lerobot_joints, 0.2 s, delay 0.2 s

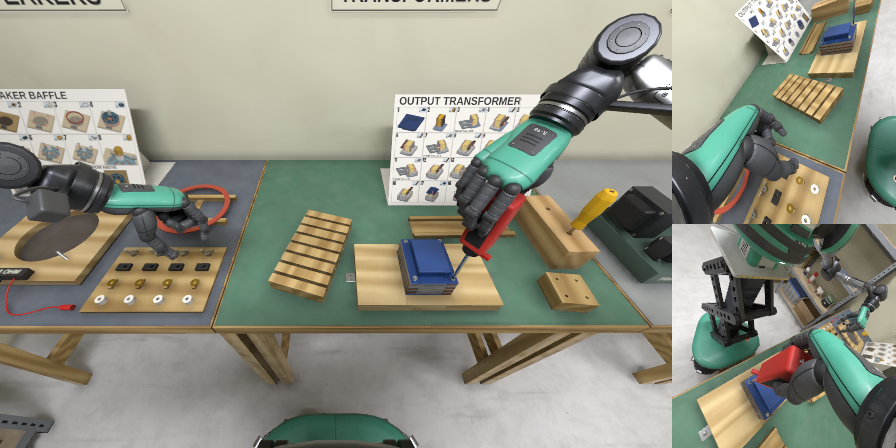R joints 68 62 -47 103 120 -105 -74, 383 -236 245, -2 -1 -100, -52 85 0, 36, tips 11 22 124, 22 72 126, 5 74 126, -12 66 122, -28 67 109. L joints 9 57 8 121 85 -83 -14, 402 264 165, -12 -12 -99, -71 70 1, 26, tips 15 -18 125, 15 -75 126, 6 -43 74, -10 -40 66, -22 -39 60. Torso joints 281. Base. Head 0 42. Camera 121 -1 516, 68 0 -73, 0 -100 0
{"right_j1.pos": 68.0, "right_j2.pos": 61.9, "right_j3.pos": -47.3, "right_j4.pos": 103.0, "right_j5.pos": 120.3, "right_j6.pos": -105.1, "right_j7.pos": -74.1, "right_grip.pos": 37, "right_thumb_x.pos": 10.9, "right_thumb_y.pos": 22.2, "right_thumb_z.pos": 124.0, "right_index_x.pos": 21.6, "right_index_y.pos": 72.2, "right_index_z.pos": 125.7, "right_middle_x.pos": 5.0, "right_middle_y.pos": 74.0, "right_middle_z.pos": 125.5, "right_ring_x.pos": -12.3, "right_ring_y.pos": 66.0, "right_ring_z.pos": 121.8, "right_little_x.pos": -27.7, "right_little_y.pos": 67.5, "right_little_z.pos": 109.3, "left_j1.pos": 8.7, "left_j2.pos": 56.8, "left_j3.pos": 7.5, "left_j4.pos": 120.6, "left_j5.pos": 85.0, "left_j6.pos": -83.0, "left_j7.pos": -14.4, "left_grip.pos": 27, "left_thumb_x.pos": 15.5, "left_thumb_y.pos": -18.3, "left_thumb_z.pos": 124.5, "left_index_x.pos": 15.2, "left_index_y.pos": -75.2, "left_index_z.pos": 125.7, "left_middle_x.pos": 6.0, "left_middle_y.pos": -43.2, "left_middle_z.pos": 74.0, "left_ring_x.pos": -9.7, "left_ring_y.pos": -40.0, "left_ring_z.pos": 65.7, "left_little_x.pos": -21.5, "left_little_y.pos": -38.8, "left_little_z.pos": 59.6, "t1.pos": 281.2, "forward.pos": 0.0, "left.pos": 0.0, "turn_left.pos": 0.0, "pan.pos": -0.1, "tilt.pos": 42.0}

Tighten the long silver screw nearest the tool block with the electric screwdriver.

{"right_j1.pos": 68.5, "right_j2.pos": 61.9, "right_j3.pos": -47.1, "right_j4.pos": 103.2, "right_j5.pos": 120.6, "right_j6.pos": -105.5, "right_j7.pos": -73.5, "right_grip.pos": 22, "right_thumb_x.pos": 14.1, "right_thumb_y.pos": 52.8, "right_thumb_z.pos": 113.2, "right_index_x.pos": 21.2, "right_index_y.pos": 52.5, "right_index_z.pos": 120.7, "right_middle_x.pos": 4.9, "right_middle_y.pos": 59.8, "right_middle_z.pos": 121.4, "right_ring_x.pos": -12.2, "right_ring_y.pos": 66.0, "right_ring_z.pos": 121.8, "right_little_x.pos": -27.6, "right_little_y.pos": 67.3, "right_little_z.pos": 109.3, "left_j1.pos": 8.4, "left_j2.pos": 56.8, "left_j3.pos": 7.8, "left_j4.pos": 120.7, "left_j5.pos": 85.0, "left_j6.pos": -83.0, "left_j7.pos": -14.4, "left_grip.pos": 27, "left_thumb_x.pos": 15.4, "left_thumb_y.pos": -18.5, "left_thumb_z.pos": 124.5, "left_index_x.pos": 15.1, "left_index_y.pos": -74.9, "left_index_z.pos": 125.7, "left_middle_x.pos": 5.8, "left_middle_y.pos": -43.0, "left_middle_z.pos": 73.9, "left_ring_x.pos": -9.7, "left_ring_y.pos": -40.0, "left_ring_z.pos": 65.7, "left_little_x.pos": -21.4, "left_little_y.pos": -38.8, "left_little_z.pos": 59.6, "t1.pos": 281.3, "forward.pos": 0.0, "left.pos": -0.2, "turn_left.pos": 0.0, "pan.pos": -0.2, "tilt.pos": 42.0}
